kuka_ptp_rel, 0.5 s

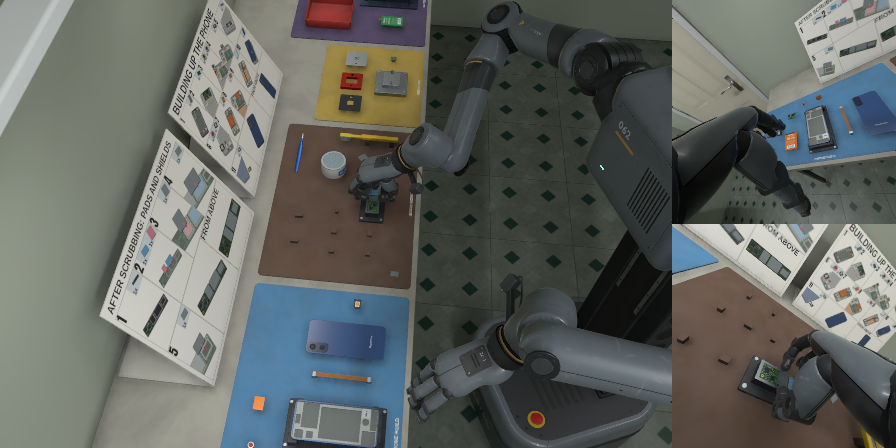R joints 15 73 -46 126 19 -74 94, 503 -306 845, 1 0 -100, 86 -52 1, 12, tips 17 26 107, 25 63 108, 6 44 66, -13 42 58. L joints 101 92 -96 109 -96 54 -136, 561 239 1066, 0 0 -100, -100 0 0, 96, tips 17 13 122, 29 -106 123, 6 -107 125, -18 -107 121. Torso joints 652. Camera 841 580 2074, -16 -56 -82, -96 28 -1

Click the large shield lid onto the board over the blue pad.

R: PTP_REL {A1 -4.98, A2 13.84, A3 6.16, A4 2.76, A5 9.02, A6 20.52, A7 -16.29}
R: GRIP(18.0)
R: SET_thumb({thumb_x 0.0, thumb_y -3.6, thumb_z -0.5})
R: SET_index({index_x 0.7, index_y 7.1, index_z 1.1})
R: SET_middle({middle_x 0.0, middle_y -0.5, middle_z 7.0})
R: SET_ring({ring_x 0.0, ring_y -2.0, ring_z 7.8})
L: PTP_REL {A1 -0.02, A2 -0.05, A3 -0.01, A4 -0.06, A5 0.01, A6 -0.02, A7 -0.01}
